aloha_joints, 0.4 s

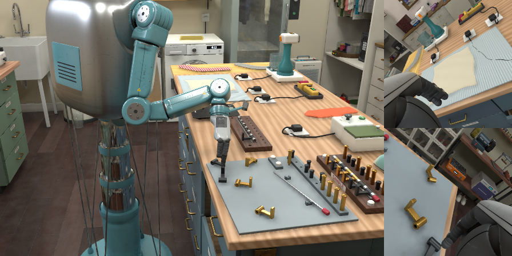R joints -21 -1 50 126 -22 -110 86, 55 -522 72, 0 0 -100, -78 -63 0, 12, tips 15 28 124, 15 66 126, 7 44 74. L joints 94 71 -106 111 -116 44 -143, 479 324 221, 0 0 -100, -97 25 0, 96, tips 15 12 123, 21 -106 124, 4 -106 125. Torso joints 468. Base. Camera -827 -1228 632, 67 64 -37, 69 -72 0
[1.637, 1.239, -1.853, 1.930, -2.032, 0.772, -2.503, 1.00, 0.015, 0.012, 0.123, 0.021, -0.106, 0.124, 0.004, -0.106, 0.125, -0.373, -0.019, 0.869, 2.197, -0.376, -1.928, 1.494, 0.13, 0.015, 0.028, 0.124, 0.015, 0.066, 0.126, 0.007, 0.044, 0.074, 0.468, 0.000, 0.000, 0.000]

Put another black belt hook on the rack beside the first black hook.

[1.638, 1.240, -1.852, 1.931, -2.032, 0.773, -2.503, 1.00, 0.015, 0.012, 0.123, 0.021, -0.106, 0.124, 0.004, -0.106, 0.125, -0.384, -0.024, 0.853, 2.158, -0.363, -1.887, 1.540, 0.13, 0.015, 0.027, 0.125, 0.015, 0.066, 0.126, 0.007, 0.044, 0.074, 0.467, 0.000, 0.000, 0.000]
